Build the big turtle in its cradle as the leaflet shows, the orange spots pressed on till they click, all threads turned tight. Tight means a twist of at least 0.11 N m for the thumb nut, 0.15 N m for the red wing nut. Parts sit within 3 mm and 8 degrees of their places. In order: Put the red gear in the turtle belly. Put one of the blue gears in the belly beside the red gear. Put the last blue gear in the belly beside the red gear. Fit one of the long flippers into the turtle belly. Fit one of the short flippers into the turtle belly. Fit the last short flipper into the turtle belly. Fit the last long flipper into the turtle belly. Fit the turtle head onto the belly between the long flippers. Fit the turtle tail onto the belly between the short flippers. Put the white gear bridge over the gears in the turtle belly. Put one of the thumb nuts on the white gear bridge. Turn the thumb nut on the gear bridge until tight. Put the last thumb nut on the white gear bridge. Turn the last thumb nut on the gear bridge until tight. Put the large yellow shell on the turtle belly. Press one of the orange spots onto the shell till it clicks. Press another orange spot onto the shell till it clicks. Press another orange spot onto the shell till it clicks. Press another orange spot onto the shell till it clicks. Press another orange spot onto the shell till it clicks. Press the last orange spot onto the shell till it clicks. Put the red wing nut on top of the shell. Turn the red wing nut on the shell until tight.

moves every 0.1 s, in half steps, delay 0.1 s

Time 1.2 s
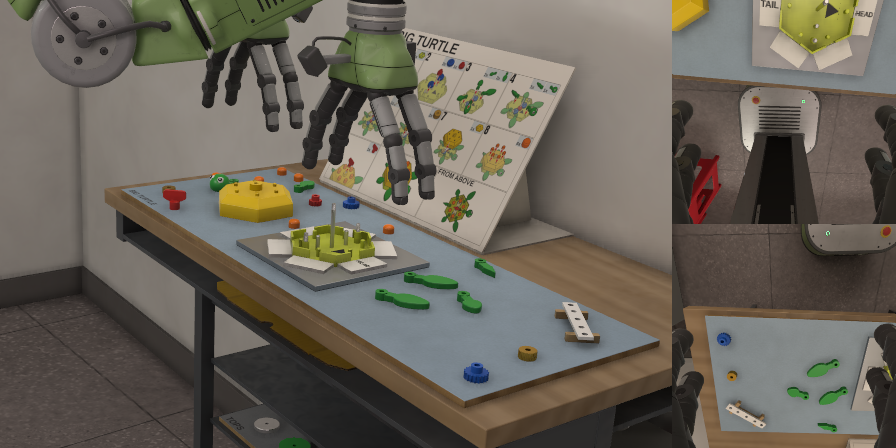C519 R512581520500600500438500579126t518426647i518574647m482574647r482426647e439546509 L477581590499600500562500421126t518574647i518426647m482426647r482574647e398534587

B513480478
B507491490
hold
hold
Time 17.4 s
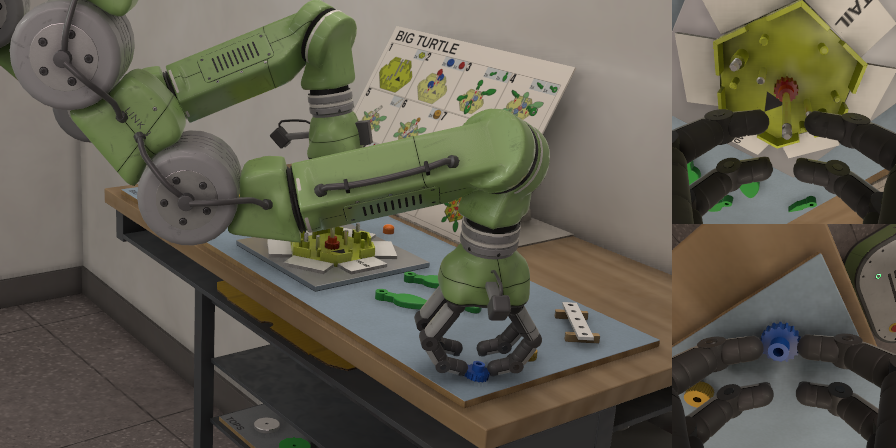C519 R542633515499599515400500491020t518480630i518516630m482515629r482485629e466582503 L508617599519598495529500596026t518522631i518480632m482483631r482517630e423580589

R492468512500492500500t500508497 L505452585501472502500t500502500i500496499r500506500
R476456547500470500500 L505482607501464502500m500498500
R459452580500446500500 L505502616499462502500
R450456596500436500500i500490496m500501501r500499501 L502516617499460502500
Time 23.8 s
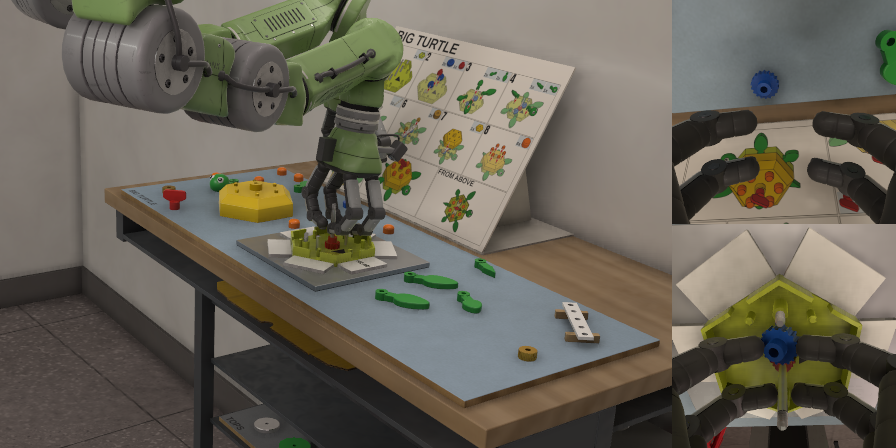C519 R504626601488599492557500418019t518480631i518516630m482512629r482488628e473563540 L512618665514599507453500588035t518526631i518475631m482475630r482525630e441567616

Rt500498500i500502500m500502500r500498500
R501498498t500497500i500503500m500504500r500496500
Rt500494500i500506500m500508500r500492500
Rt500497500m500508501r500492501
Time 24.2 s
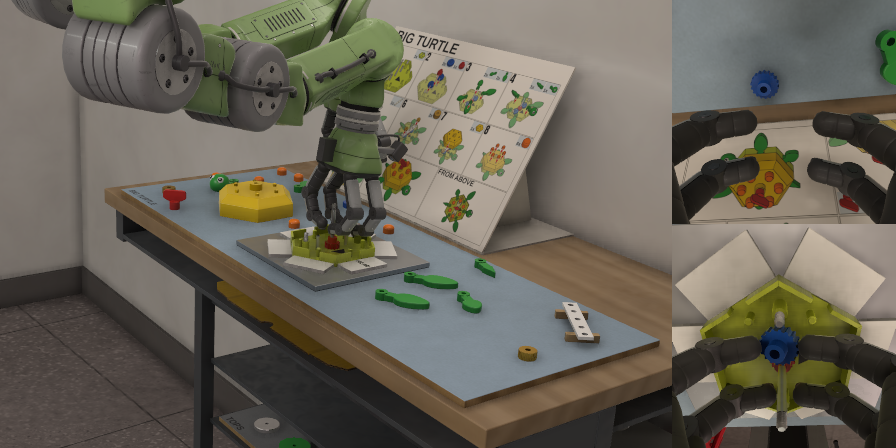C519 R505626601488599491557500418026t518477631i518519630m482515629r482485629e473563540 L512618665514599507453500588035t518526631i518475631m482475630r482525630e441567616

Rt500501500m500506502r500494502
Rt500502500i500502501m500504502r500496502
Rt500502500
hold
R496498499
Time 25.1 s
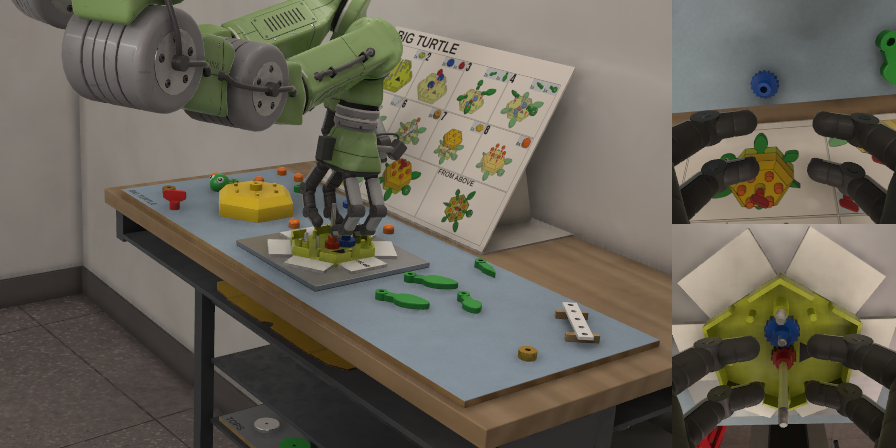C519 R504625601488599491557500418029t518477631i518523631m482522631r482478631e473563540 L512618665514599507453500588035t518526631i518475631m482475630r482525630e441567616

hold
R499482498t500497500i500503500m500503500r500497500 L502506494
R499460498500502500500 L505514491
R500434494500516500500r500497500 L509526484
R501422488501536498500 L510534480
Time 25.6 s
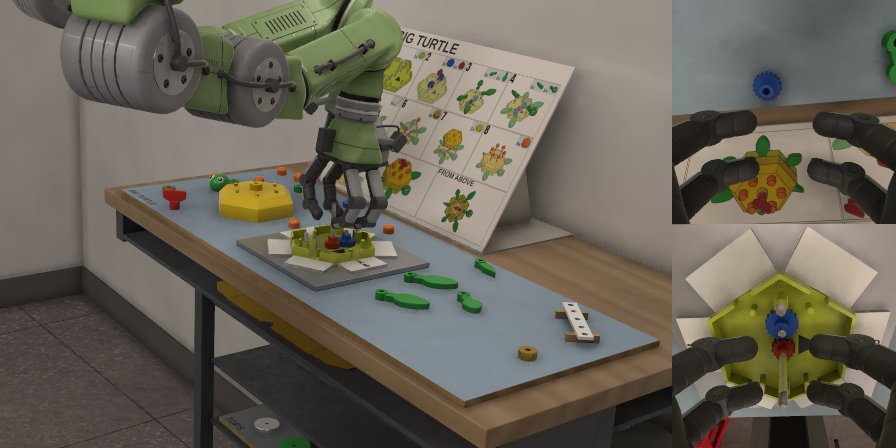C519 R504620601488599492556500417034t518475630i518525631m482525631r482476631e472560539 L513621664513599507453500588035t518526631i518475631m482475630r482525630e441568616

R507442481501564498500 L509530482
R511474474501588498500 L506518487
R516494473501598498500
R518502474499600498500 Le503490503
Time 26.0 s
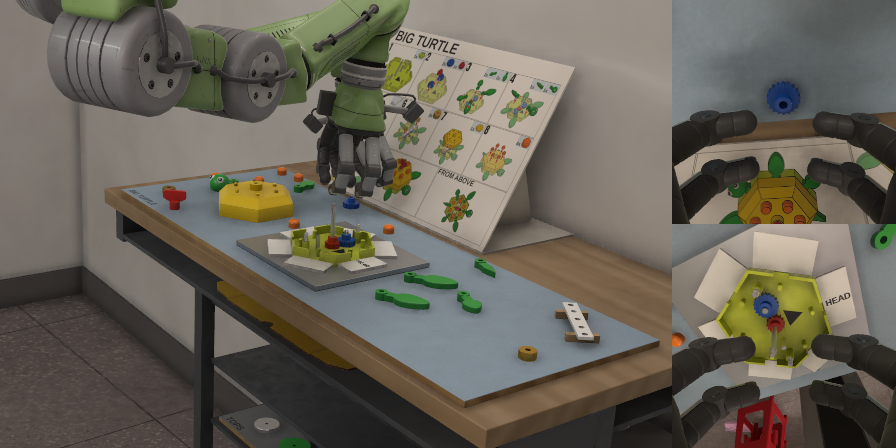C519 R505610598487599499515501401035t518474630i518526631m482525631r482475631e472560535 L515626661513599507453500588035t518526631i518475631m482475630r482525630e442569614

R518506474499600498500
R520506472497600497500 L498500499
R523508471497598497500
R527510470497598497500
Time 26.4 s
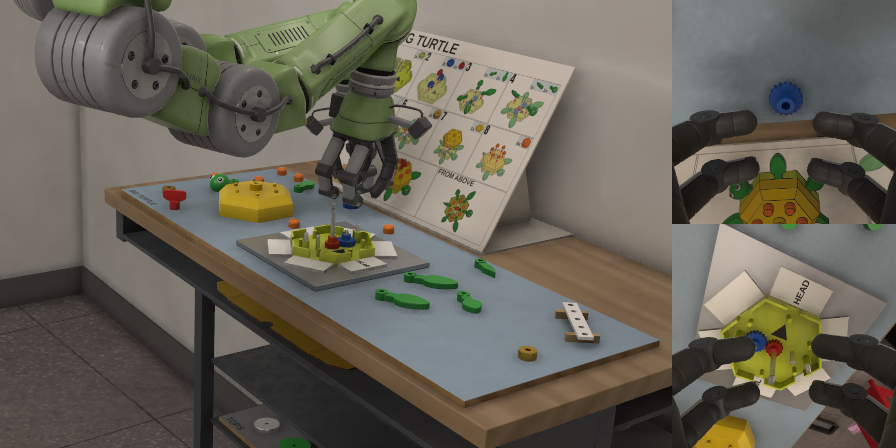C519 R510611593492599506443500418035t518474630i518526631m482525631r482474631e470568529 L515627661514599507453500588035t518526631i518475631m482475630r482525630e441569614

R528510468496598499500 L499498498
R528508466496600499500
R529508464496600499500
R530510461496600499500
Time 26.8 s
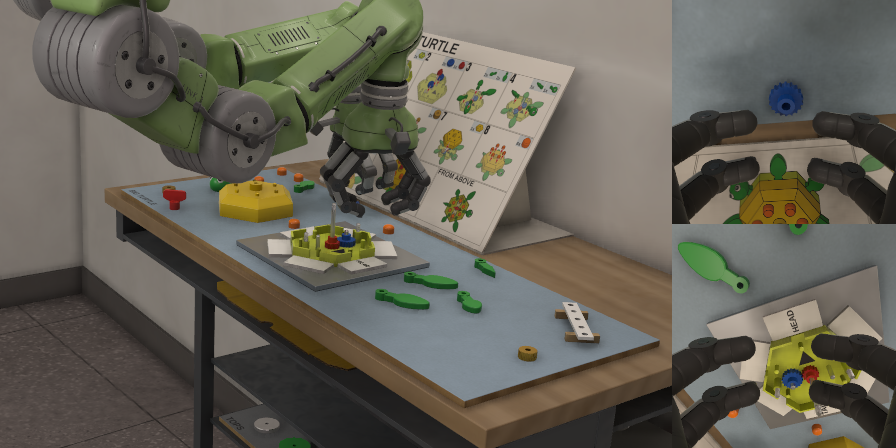C519 R516613586498600508402500479035t518474630i518526631m482525631r482474631e470574525 L515627661514599507453500588035t518526631i518475631m482475630r482525630e441569614

R530510459496600501500
R531508457496598501500
R529508454498598501500
R526510451497598503500
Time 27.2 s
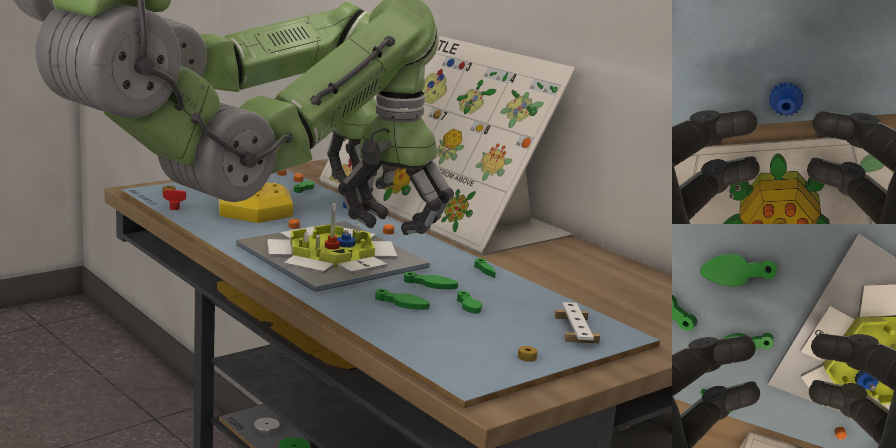C519 R523615577503600505415500552035t518474630i518526631m482525631r482474631e470578522 L515627661514599507453500588035t518526631i518475631m482475630r482525630e441569614

R525510449497600503500
R523508448497600503500
R521508448499600504500e504500485 Le502500501
R517508449499594504500e502498484
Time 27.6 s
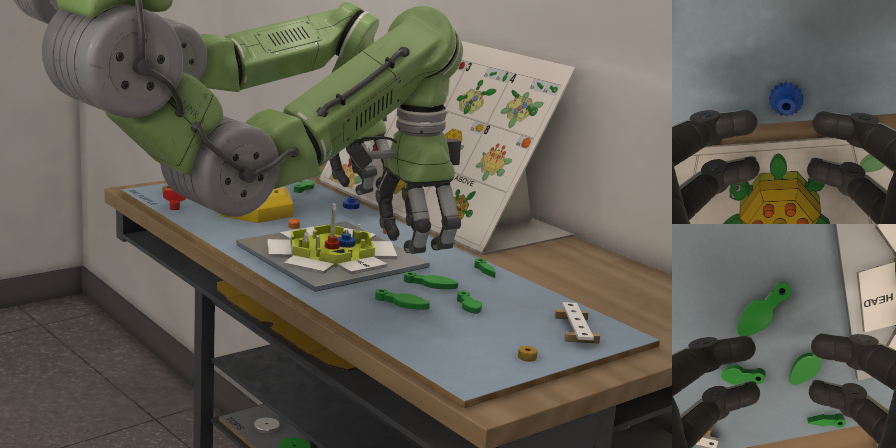C519 R529617566502600501474500596035t518474630i518526631m482525631r482474631e471580519 L515627661514599507453500588035t518526631i518475631m482475630r482525630e441569614

R509506459499570502500e499496487 Le503502503
R505504474499544502500
R501500488500522500500
hold
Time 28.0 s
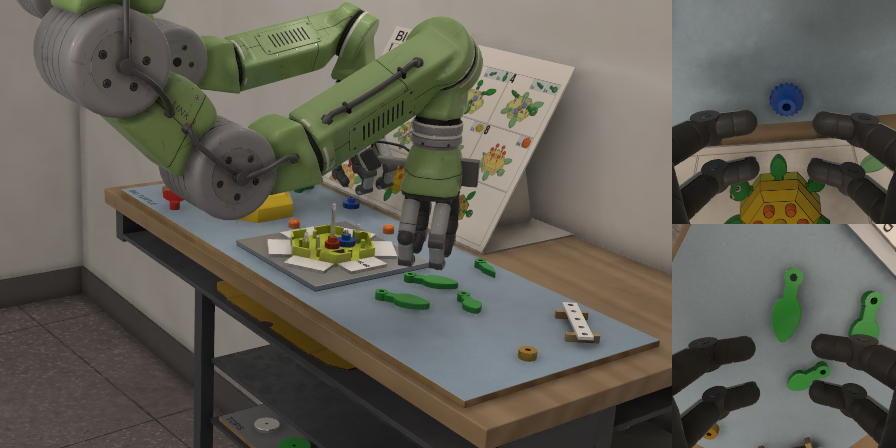C519 R532619557500600500528500596035t518474630i518526631m482525631r482474631e471580516 L515627661514599507453500588035t518526631i518475631m482475630r482525630e441569614

hold
hold
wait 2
R498498501
hold
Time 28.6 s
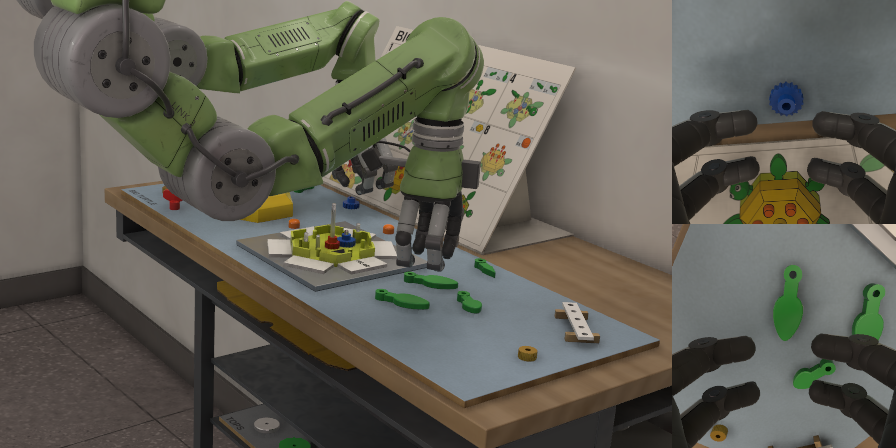C519 R532619557500600500531500595035t518474630i518526631m482525631r482474631e471580516 L515627661514599507453500588035t518526631i518475631m482475630r482525630e441569614

L498498499
hold
hold
L498508499
L498520499
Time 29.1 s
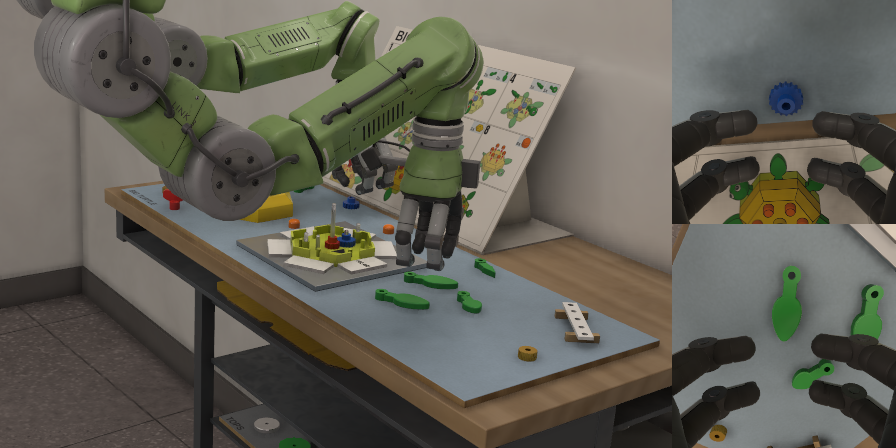C519 R532619557500600500530500595035t518474630i518526631m482525631r482474631e471580516 L515627661514599507453500588035t518526631i518475631m482475630r482525630e442569614

L496528499
L498528499
L498520499
L498512499
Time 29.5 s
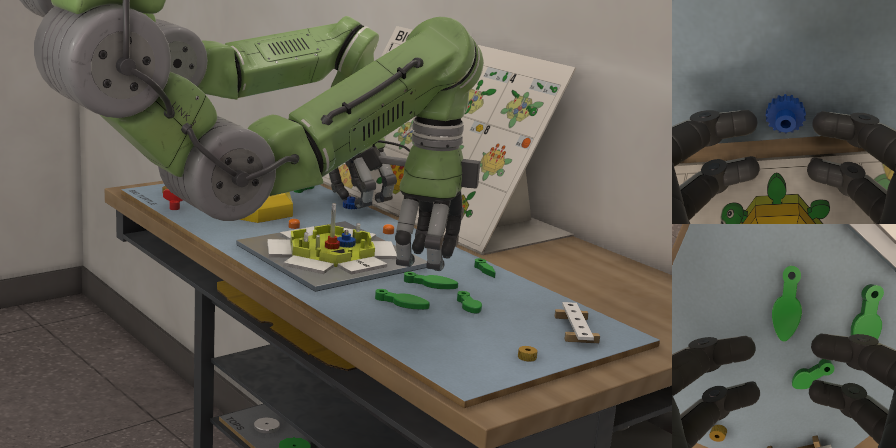C519 R532619557500600500530500595035t518474630i518526631m482525631r482474631e471580516 L515633661513599507453500588035t518526631i518475631m482475630r482525630e442570614

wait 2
Lt500499500
hold
Lt500496500i500503500m500502500r500498500
L499494498t500495500i500508500m500508500r500492500
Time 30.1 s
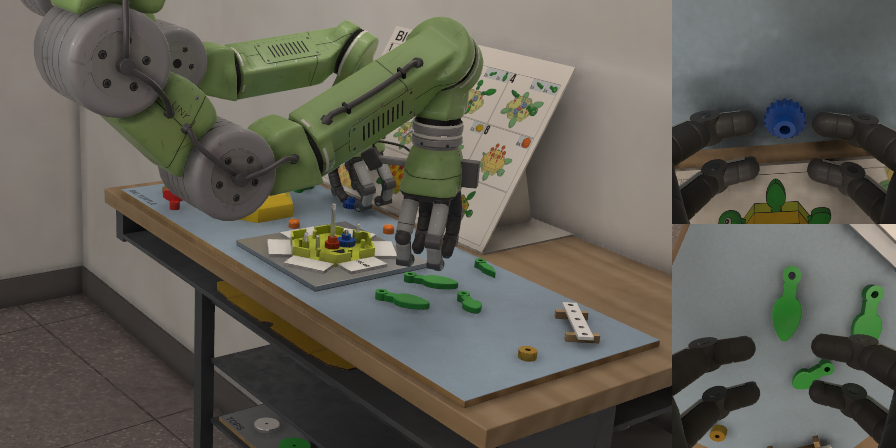C519 R532619557500600500530500595035t518474630i518526631m482525631r482474631e471580516 L515634661513599507453500588034t518525631i518475630m482475630r482525630e442570614

L499486498i500510500m500507500r500490500
L498488499t500497500i500505500m500505500r500495500
Lt500498500i500504500m500505500r500496500
Lt500498500
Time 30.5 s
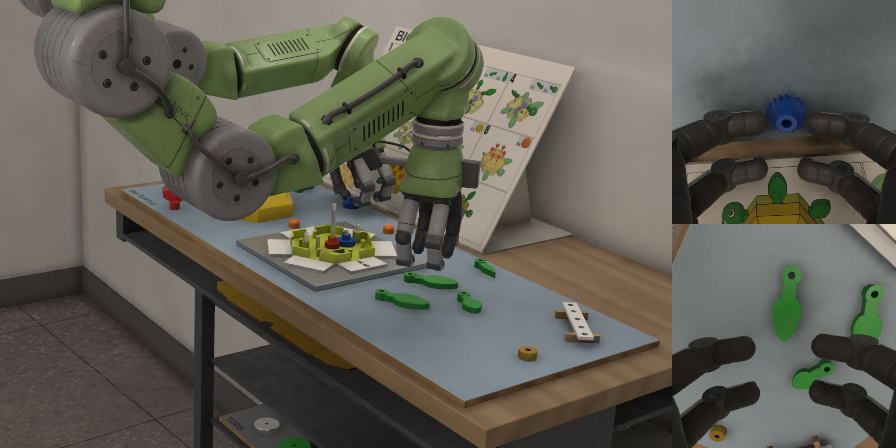C519 R532619557500600500530500595035t518474630i518526631m482525631r482474631e471580516 L515632661514599507453500588021t518520631i518483630m482482630r482517630e441570614

Lt500497500
Lt500501500m500501500
L498496499t500498498i500505498m500503498r500496498
L499482498t500496497i500509495m500507496r500493496
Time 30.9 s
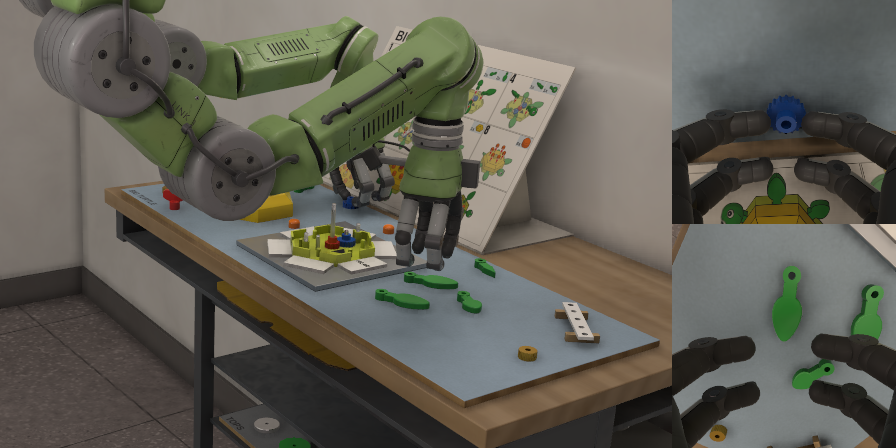C519 R532619557500600500530500595035t518474630i518526631m482525631r482474631e471580516 L515632661513599507453500588019t518519631i518484631m482485630r482515630e441570614

L496464491t500492496i500512494m500511495r500489495
L493442467500498500500
L487426442i500512495
L483428420500496500500t500493497i500510496m500500501r500499501
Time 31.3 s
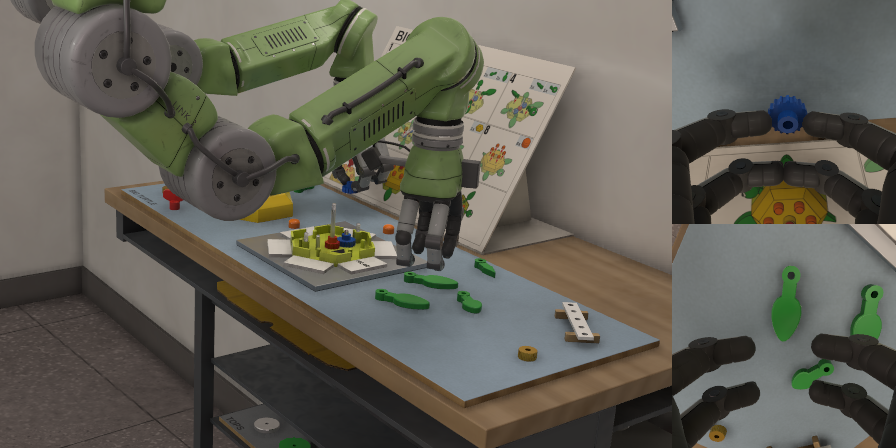C519 R532619557500600500530500595035t518474630i518526631m482525631r482474631e471580516 L513621655514599507452500588019t518519631i518484631m482494626r482507626e439572610

L480440407499494502500t500494498i500507497m500498502r500502502
L480450401499494502500t500495498i500506497m500497502r500503502
L481456399499494502500t500496498i500505498m500497502r500504502
L481460399498496501500t500497498i500504498m500497501
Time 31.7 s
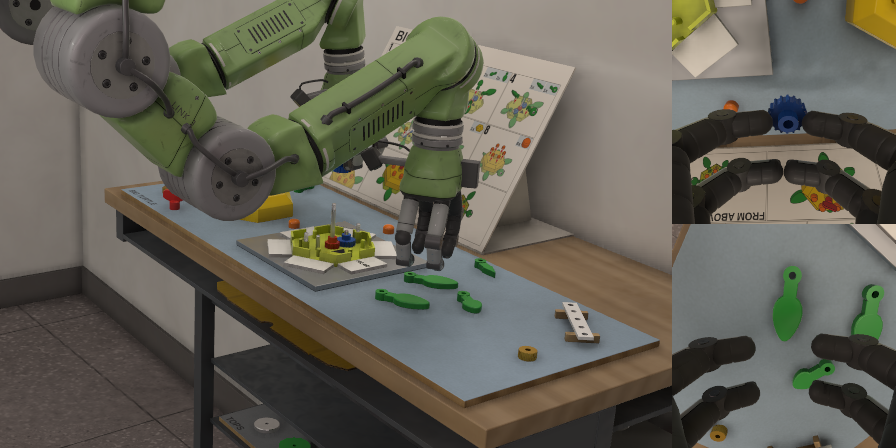C519 R532619557500600500530500595035t518474630i518526631m482525631r482474631e471580516 L509610637514599509449500586018t518519632i518485631m482492628r482509628e435574603

L479462397498496501500m500497501r500503501
L478466394498494501500i500503499m500497501
Re502502501 L477476396499494502500t500498499r500502501e478488461
L480502401499494504500
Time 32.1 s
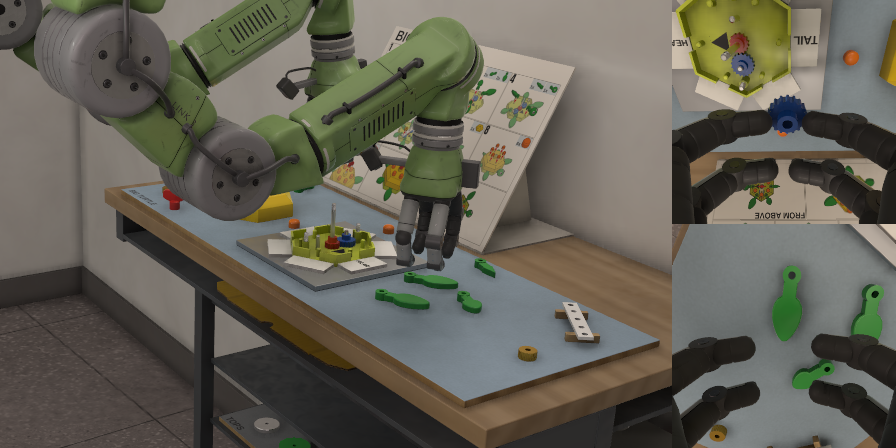C519 R532619557500600500530500595035t518474630i518526631m482525631r482474631e471580516 L505603614514599509445500584018t518519631i518484631m482488629r482512629e430575593

Re502502501 L483532412e471510469
L489570449498498501500r500501500
L494592484i500502499m500499500
L499578498
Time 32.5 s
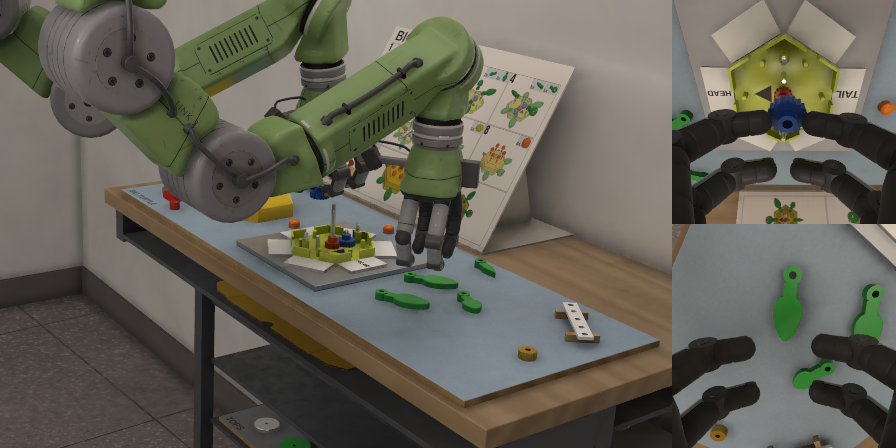C519 R532619557500600500530500595035t518474630i518526631m482525631r482474631e471580516 L502613600512599509443499582019t518519631i518484631m482488630r482513630e424578587

L498550499
L498522501
Li500503498m500501500
Li500504498r500499500
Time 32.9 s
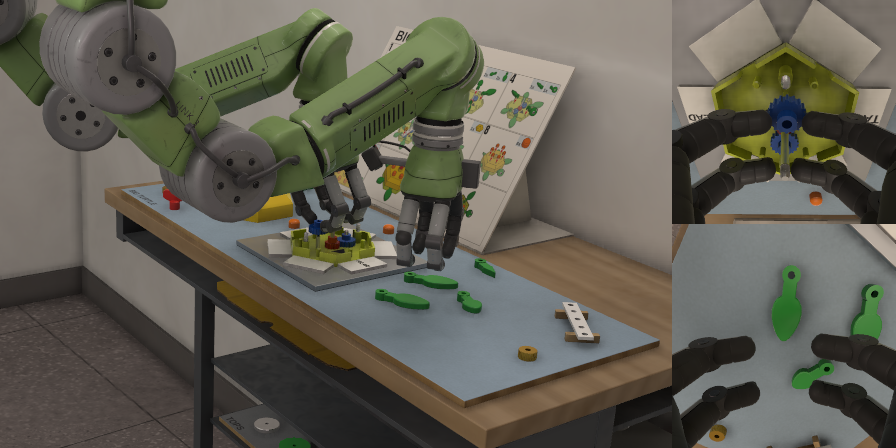C519 R532619557500600500530500595035t518474630i518526631m482525631r482474631e471580516 L502622600512599509443500582019t518519631i518484631m482487630r482513630e421582586

hold
L498500499
hold
L499500498i500503499
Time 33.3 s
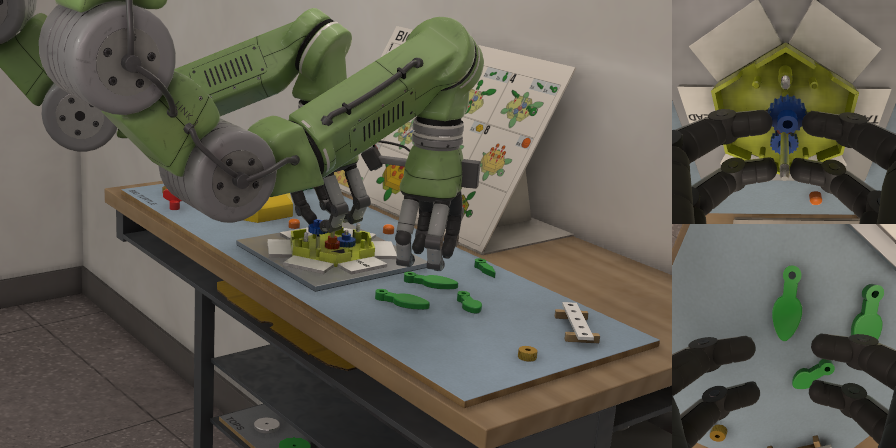C519 R532619557500600500530500595035t518474630i518526631m482525631r482474631e471580516 L502622600512599509443500582019t518519631i518484631m482488630r482512630e421582586

L497502495
L497506495m500499500r500501500
L498508499
L498512499i500502499
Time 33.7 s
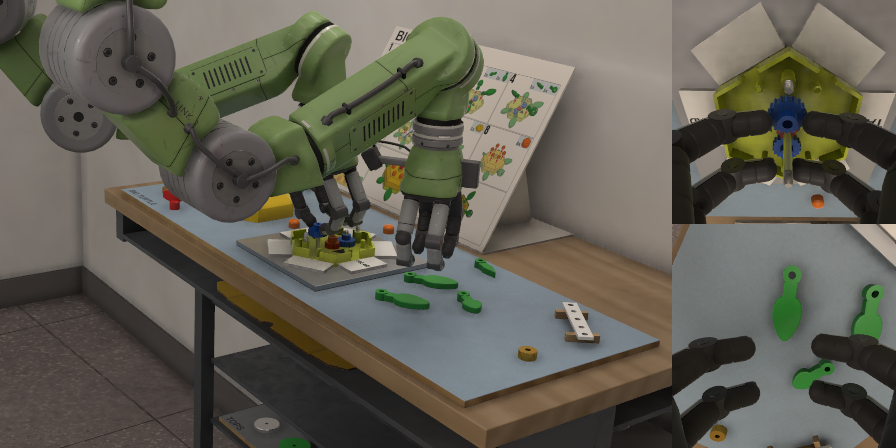C519 R532619557500600500530500595035t518474630i518526631m482525631r482474631e471580516 L502623599512599509443500582019t518519631i518484631m482488630r482513630e421583586

L498516499
L498518499i500503498m500501500r500499500
L498516499t500497499i500504498
L498512499
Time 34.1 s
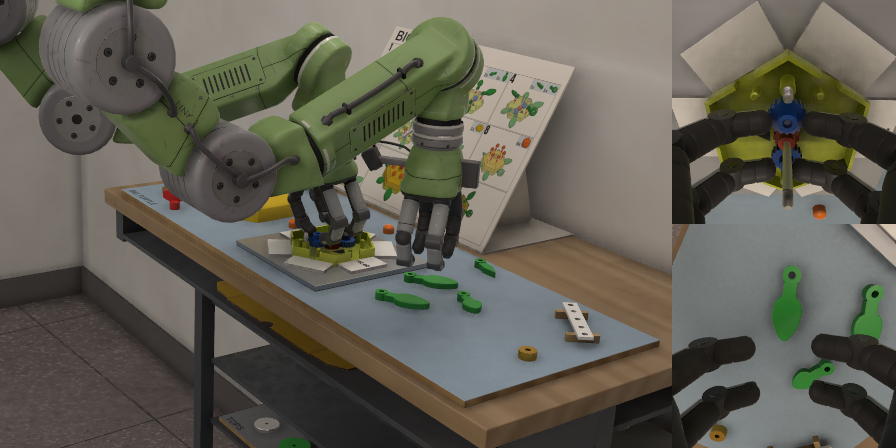C519 R532619557500600500530500595035t518474630i518526631m482525631r482474631e471580516 L502627599512599509443500582019t518519631i518484631m482487630r482513630e420583586

L498508499
L498504501
Lt500498498i500503498
L498500499m500499500r500501500
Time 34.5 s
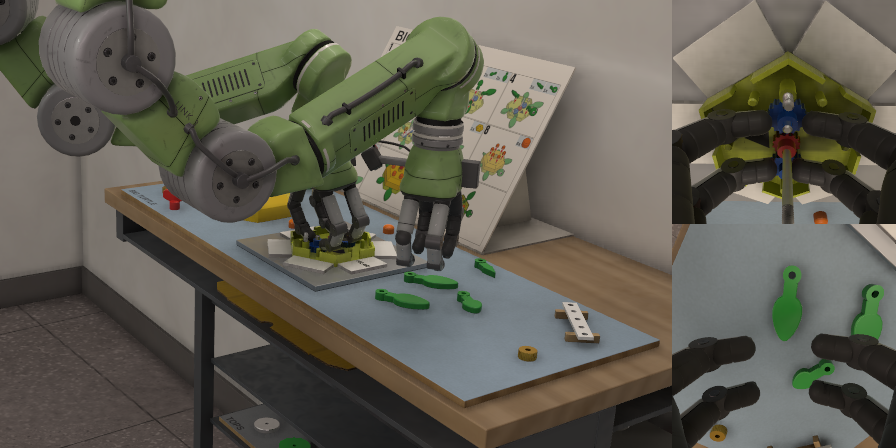C519 R532619557500600500530500595035t518474630i518526631m482525631r482474631e471580516 L502629599512599509443500582019t518519631i518484631m482488630r482512630e420584586

Lt500498499i500503499
hold
Li500504499m500501500r500499500
Lt500497498i500504498
L498500501
Lt500497499
hold
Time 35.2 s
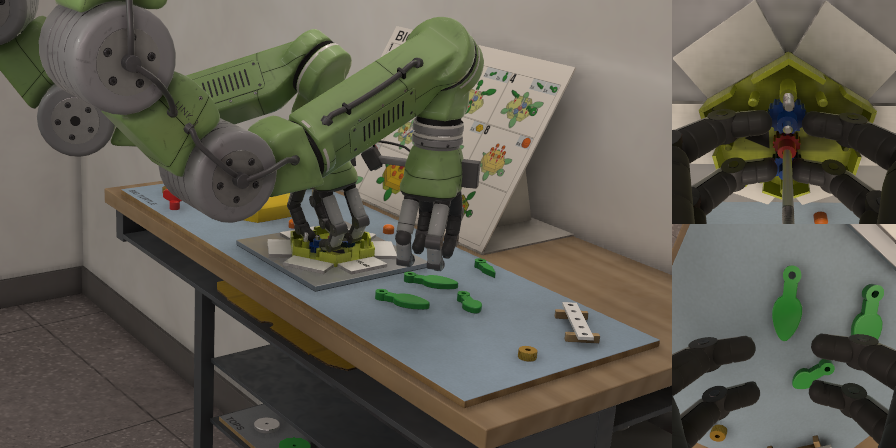C519 R532619557500600500530500595035t518474630i518526631m482525631r482474631e471580516 L502629599512599508443500582019t518519631i518484631m482488630r482512630e420584586

Lt500498499r500501500
Li500503499m500499500
R498502499e503510503 Le502514501
R496516501 Lt500499500i500501500m500499500r500499500
R495530505 L498498501t500501500i500499500r500499500
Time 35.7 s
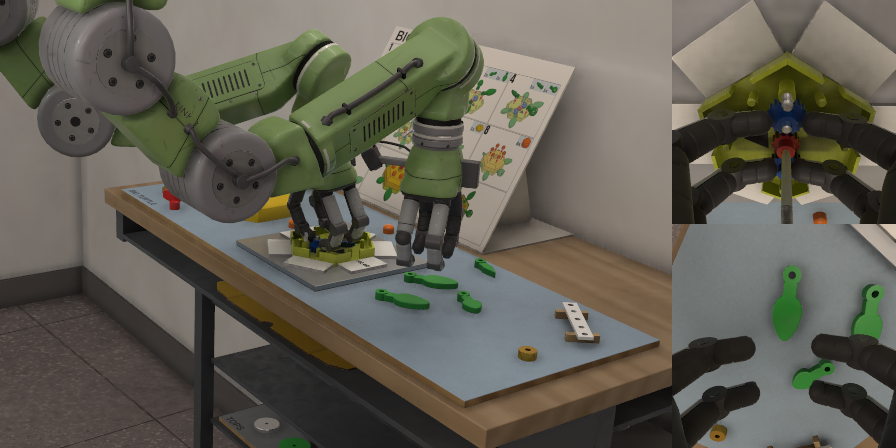C519 R532619557500600500530500595035t518474630i518526631m482525631r482474631e471581516 L502629599512599509443500582019t518519631i518484631m482488630r482513630e420585586

R494534507 L498496501i500498500m500499500r500501500
R495534505 L498494499t500503500i500497500m500498500r500503500
R495520503 L498480499t500504500i500496500m500493500r500508500
L498460499t500506500i500493500m500490501r500511501
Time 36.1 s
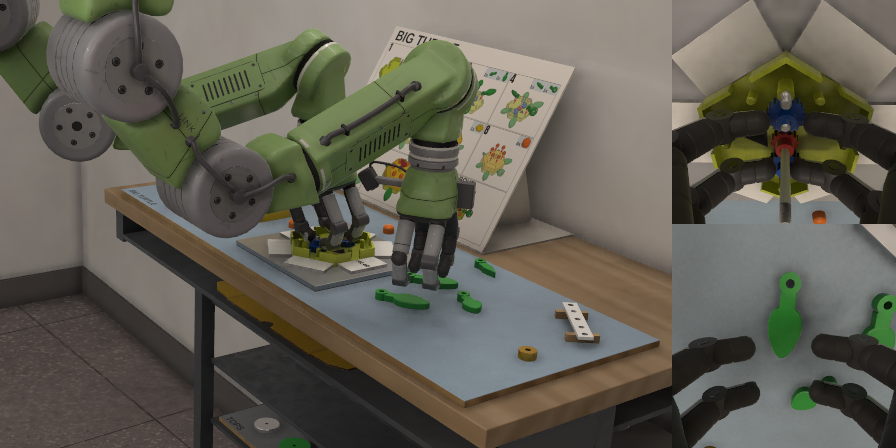C519 R531627558500600500530500595035t518474630i518526631m482525631r482474631e470585516 L502628600512599509443500582022t518520631i518482631m482487630r482513630e420586586

L498428499t500503500
L496406507
L494420542501494498500i500499499m500497500
L492450579503490497500
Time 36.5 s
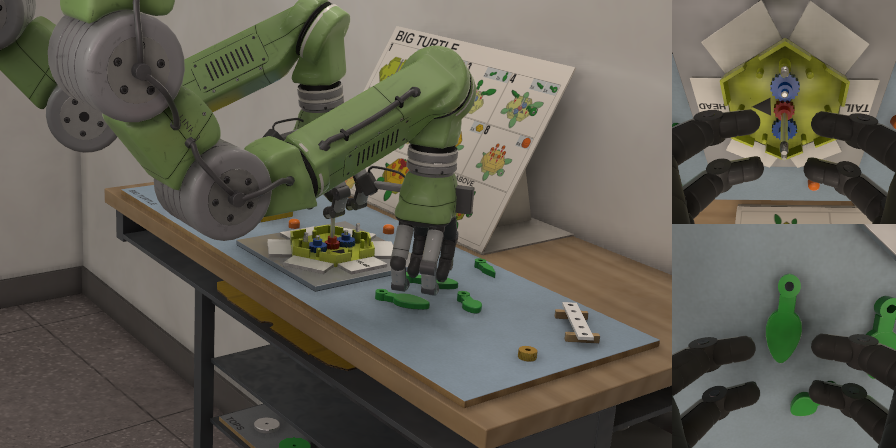C519 R531627558500600500530500595035t518474630i518526631m482525631r482474631e470585516 L502612601513599509443500582033t518525631i518476631m482477631r482523631e423580588

L490484601503488497500
L488508611503488497500
L488522611505488497500
L488526609505488495500
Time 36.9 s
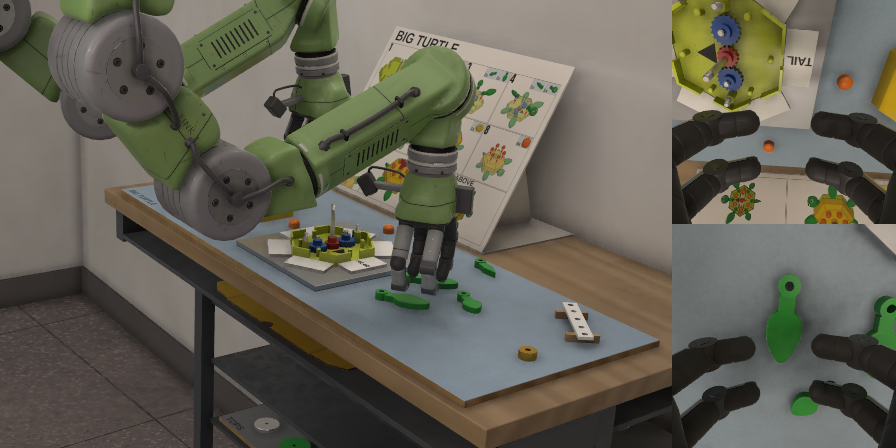C519 R531627559500600500530500595035t518474630i518526631m482525631r482474631e470585516 L500609621515598511437501578032t518525631i518476630m482476631r482524631e424580593

L488526609505488495500
L488524609505486495500
L488526609505486495500
R498500499 L488526609505488495500
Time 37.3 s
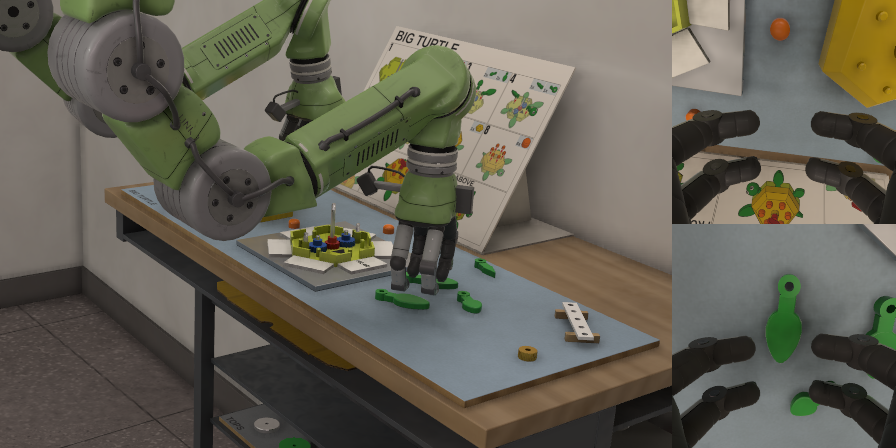C519 R531627559500600500530500595035t518474630i518526631m482525631r482474631e470585516 L498616648516597516429500570032t518525631i518476630m482476631r482524631e425581603

L488526609505488495500
L488526609507488496500
L490526609507488496500
L490524603505488495500
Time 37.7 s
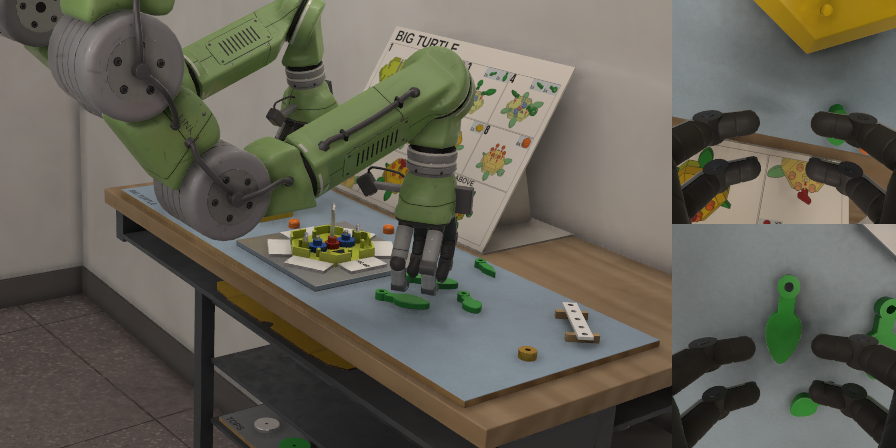C519 R531627559500600500530500595035t518474630i518526631m482525631r482474631e470585516 L496621669517597519424500565032t518525631i518476630m482476631r482524631e427579610

L491518576505490495500
L495510546505494497500
L498502520
L499498504502498499500
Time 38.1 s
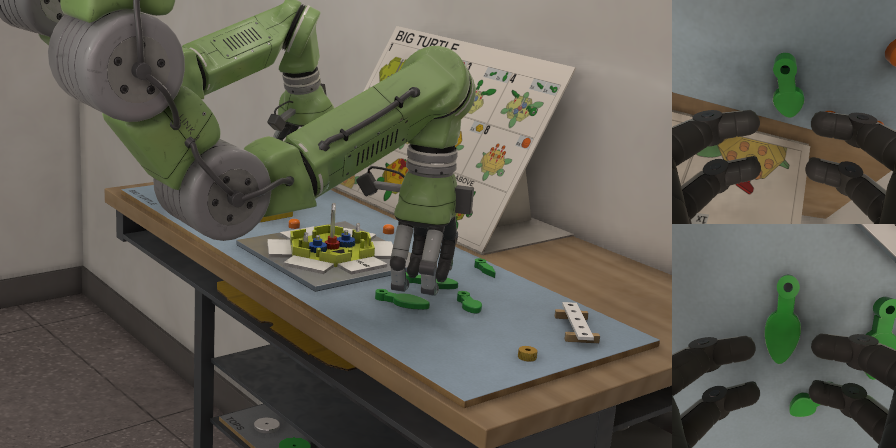C519 R531627559500600500530500595035t518474630i518526631m482525631r482474631e470585516 L495626687517596523419500559032t518525631i518476630m482476631r482524631e430576618

hold
hold
hold
hold
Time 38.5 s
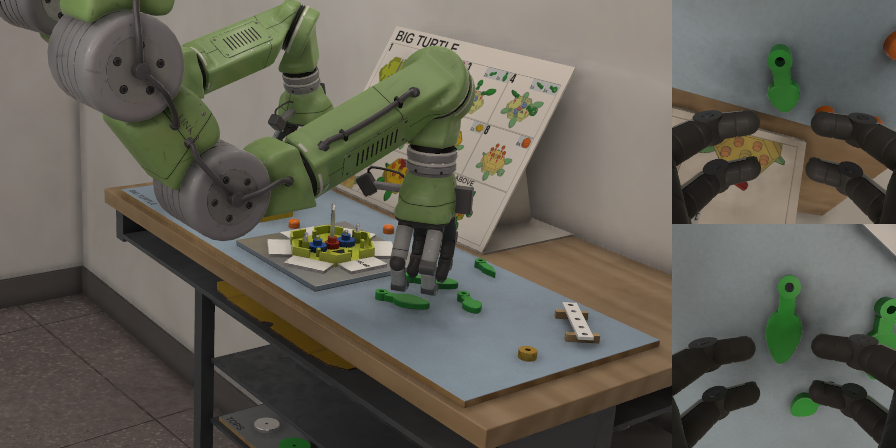C519 R531627559500600500530500595035t518474630i518526631m482525631r482474631e470585516 L495626687517596524419500558032t518525631i518476630m482476631r482524631e430576618

hold
L501498496
hold
L499498498
hold
